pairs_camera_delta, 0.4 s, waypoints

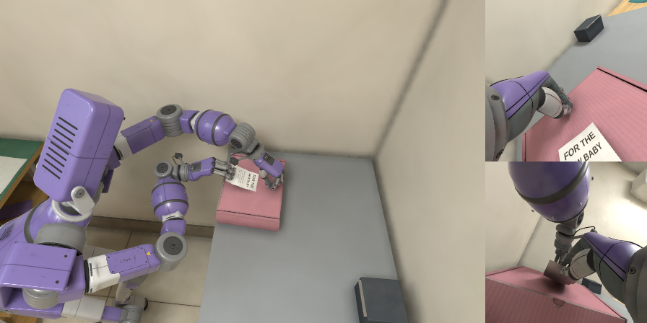R -47 36 1159, 86 27 43, 50 -42 -75, 0, tips 15 42 124, 21 54 125, 4 54 125, -13 49 122. L 101 87 1164, 6 69 72, -93 -23 29, 0, tips 14 -44 124, 21 -52 126, 4 -50 125, -13 -51 121. Base. Camera 1002, 1 -67 -74

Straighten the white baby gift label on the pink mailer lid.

R: position x=+5 y=-5 z=-8 rotation rx=-0.1 ry=+0.0 rz=+0.0 thumb thumb_x=+1 thumb_y=+7 thumb_z=-2 index index_x=+0 index_y=-4 index_z=-2 middle middle_x=+0 middle_y=-3 middle_z=-1 ring ring_x=+0 ring_y=+1 ring_z=+0 | L: position x=+0 y=+1 z=+1 rotation rx=+0.0 ry=+0.0 rz=+0.0 thumb thumb_x=+1 thumb_y=-6 thumb_z=-2 index index_x=+0 index_y=+6 index_z=-2 middle middle_x=+0 middle_y=+2 middle_z=-1 ring ring_x=+0 ring_y=+0 ring_z=+0 | base forward=+0 left=+0 turn_left=+0.0
